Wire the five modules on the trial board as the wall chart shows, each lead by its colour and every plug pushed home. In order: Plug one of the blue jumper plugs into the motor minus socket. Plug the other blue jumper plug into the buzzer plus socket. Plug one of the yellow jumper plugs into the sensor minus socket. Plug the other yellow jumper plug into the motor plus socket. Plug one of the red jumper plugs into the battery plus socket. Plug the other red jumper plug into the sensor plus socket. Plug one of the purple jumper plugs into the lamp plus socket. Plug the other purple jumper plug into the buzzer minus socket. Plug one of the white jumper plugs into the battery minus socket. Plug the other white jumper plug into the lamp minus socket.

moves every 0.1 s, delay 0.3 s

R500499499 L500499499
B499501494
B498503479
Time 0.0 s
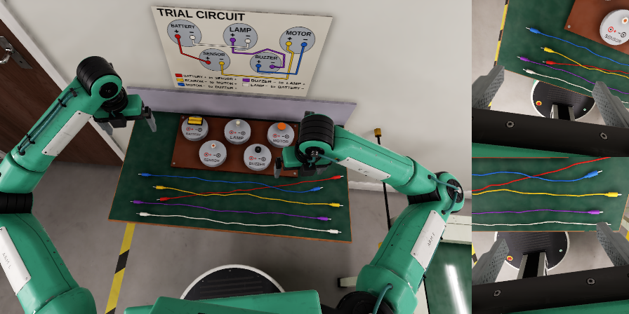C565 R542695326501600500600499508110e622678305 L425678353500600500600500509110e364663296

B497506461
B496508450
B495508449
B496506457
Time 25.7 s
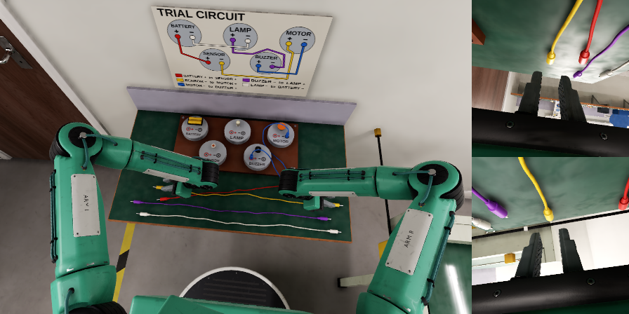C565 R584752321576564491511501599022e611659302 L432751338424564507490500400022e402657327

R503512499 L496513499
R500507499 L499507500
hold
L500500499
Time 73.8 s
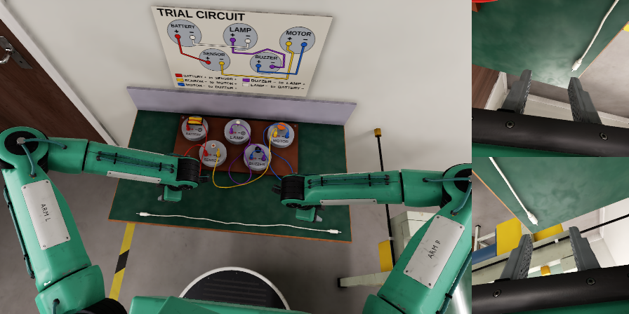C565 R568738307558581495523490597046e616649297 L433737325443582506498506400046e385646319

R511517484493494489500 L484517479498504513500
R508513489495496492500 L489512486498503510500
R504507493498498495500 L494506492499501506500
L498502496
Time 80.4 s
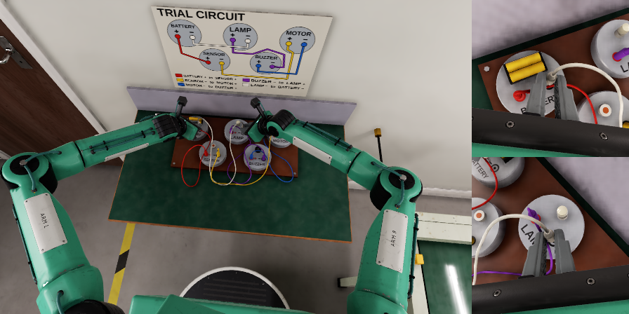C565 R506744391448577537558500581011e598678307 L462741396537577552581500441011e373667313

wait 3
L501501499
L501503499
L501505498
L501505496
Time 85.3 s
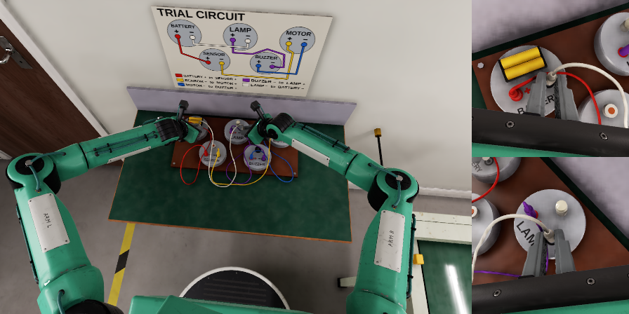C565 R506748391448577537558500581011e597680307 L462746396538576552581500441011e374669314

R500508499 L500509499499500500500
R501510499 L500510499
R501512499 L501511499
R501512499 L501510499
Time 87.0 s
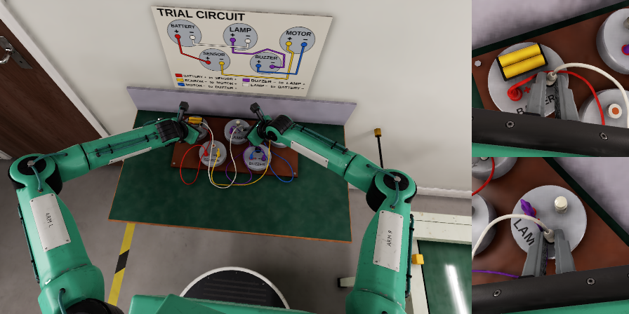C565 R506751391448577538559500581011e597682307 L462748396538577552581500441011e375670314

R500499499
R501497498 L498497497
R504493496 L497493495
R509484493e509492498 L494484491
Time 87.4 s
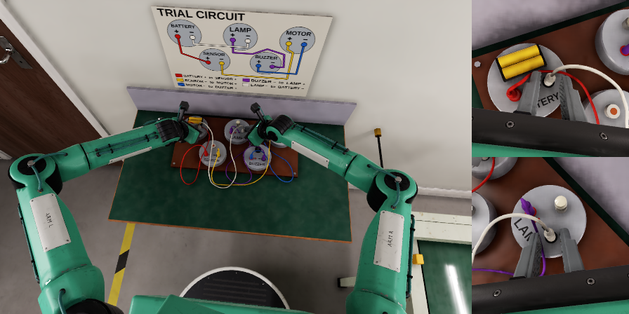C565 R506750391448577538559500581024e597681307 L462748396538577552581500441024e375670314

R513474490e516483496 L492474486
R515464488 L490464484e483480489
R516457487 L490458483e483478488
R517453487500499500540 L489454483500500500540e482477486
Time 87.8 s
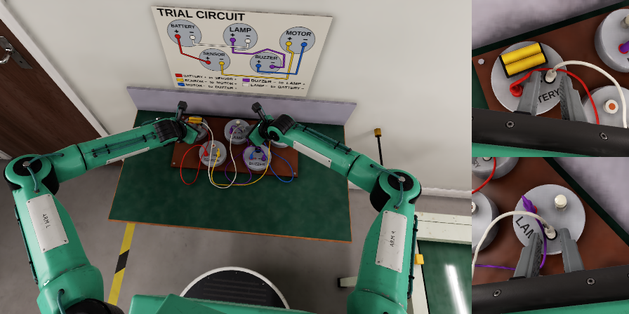C565 R509746389448577538559500581024e602677305 L460744394538577552581500441024e370667311

R519455486500499500540 L487454481500500500540
R521457485500500500540 L486457479500500500540
R522461483500500500519 L485461478500500500523
R520469485 L486469480
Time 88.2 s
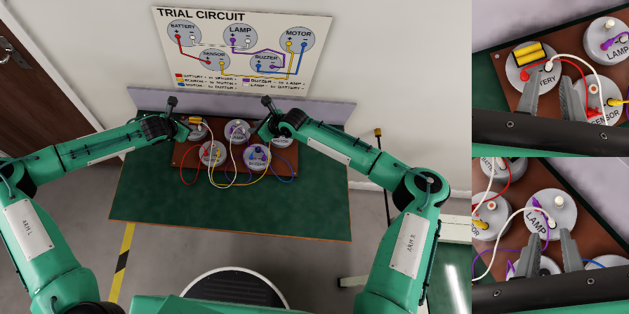C565 R515728384448577538559499581040e612667301 L455726387538576552581500441036e361658304

R514479489 L490479485
R508488494 L495489491
R503496497 L498495497
R501499499 L500498499
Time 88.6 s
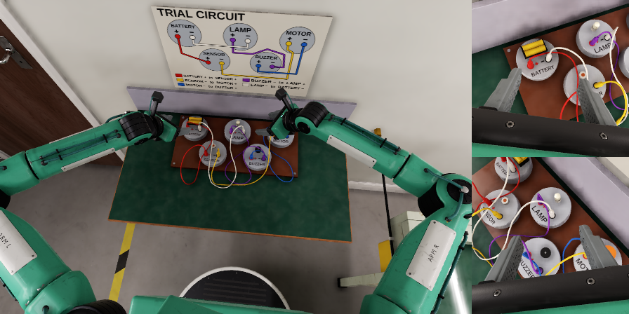C565 R524713378448577538559499581070e621661294 L449711378538576553581500441069e354653295

hold
hold
hold
hold
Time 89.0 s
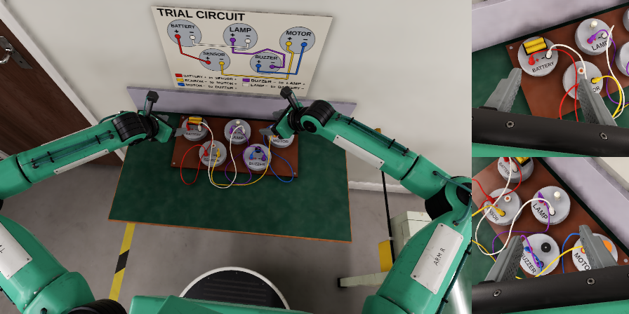C565 R525711377448577538559500581070e621660294 L448709377538576552581500441069e353653295

hold
hold
hold
hold
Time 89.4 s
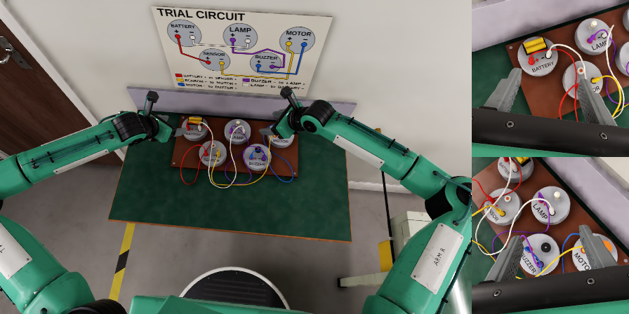C565 R525711377448577538559500581070e621660294 L448709377538576552581500441069e353653295

hold
hold
hold
hold
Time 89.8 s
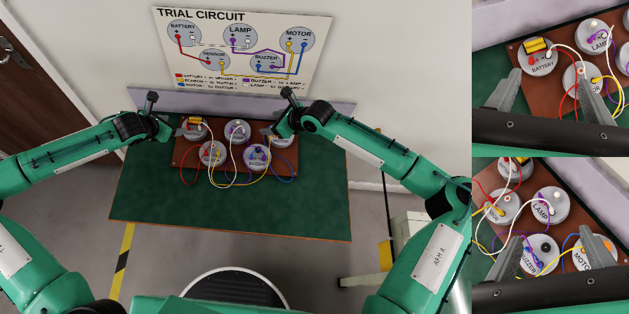C565 R525711377448577538559500581070e621660294 L448709377538576552581500441069e353653295

done
